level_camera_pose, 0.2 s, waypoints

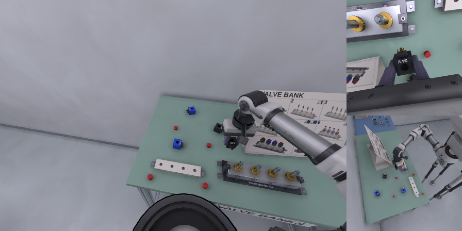R 249 513 334, 0 100 0, -100 0 6, 37. Base. Camera 614, 0 72 69, 100 0 0
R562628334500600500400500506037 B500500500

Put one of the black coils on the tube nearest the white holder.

R565621323499600500401499513028
